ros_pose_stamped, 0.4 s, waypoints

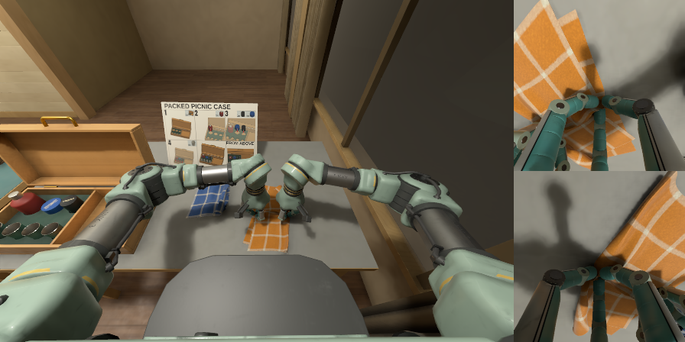R 437 -113 811, 0 2 -100, 11 99 2, 6, tips 0 -13 143, 9 5 142, -9 4 142. L 441 -2 812, 1 -2 -100, 10 99 -2, 6, tips 0 13 144, 9 -4 143, -9 -4 143. Base. Head 0 46. Camera 105 -1 1390, 70 0 -72, -1 -100 0
right_pose: {position: {x: 0.4367, y: -0.1129, z: 0.8115}, orientation: {x: -0.053, y: -0.999, z: -0.010, w: 0.000}}
right_gripper: {position: 0.0056}
right_thumb: {thumb_x: 0.0000, thumb_y: -0.0128, thumb_z: 0.1430}
right_index: {index_x: 0.0087, index_y: 0.0045, index_z: 0.1425}
right_middle: {middle_x: -0.0087, middle_y: 0.0044, middle_z: 0.1425}
left_pose: {position: {x: 0.4410, y: -0.0016, z: 0.8122}, orientation: {x: 0.051, y: 0.999, z: -0.010, w: 0.003}}
left_gripper: {position: 0.0062}
left_thumb: {thumb_x: 0.0000, thumb_y: 0.0128, thumb_z: 0.1438}
left_index: {index_x: 0.0095, index_y: -0.0045, index_z: 0.1431}
left_middle: {middle_x: -0.0090, middle_y: -0.0043, middle_z: 0.1427}
base: {forward: 0.0000, left: 0.0000, turn_left: 0.000}
head: {pan: -0.007, tilt: 0.799}

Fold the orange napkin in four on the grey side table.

right_pose: {position: {x: 0.4287, y: -0.1091, z: 0.8490}, orientation: {x: -0.050, y: -0.999, z: -0.012, w: 0.000}}
right_gripper: {position: 0.0000}
right_thumb: {thumb_x: 0.0000, thumb_y: -0.0105, thumb_z: 0.1432}
right_index: {index_x: 0.0047, index_y: 0.0025, index_z: 0.1415}
right_middle: {middle_x: -0.0045, middle_y: 0.0028, middle_z: 0.1415}
left_pose: {position: {x: 0.4331, y: -0.0008, z: 0.8501}, orientation: {x: 0.050, y: 0.999, z: -0.011, w: 0.001}}
left_gripper: {position: 0.0000}
left_thumb: {thumb_x: 0.0000, thumb_y: 0.0091, thumb_z: 0.1427}
left_index: {index_x: 0.0041, index_y: -0.0027, index_z: 0.1410}
left_middle: {middle_x: -0.0040, middle_y: -0.0022, middle_z: 0.1407}
base: {forward: 0.0000, left: -0.0001, turn_left: 0.000}
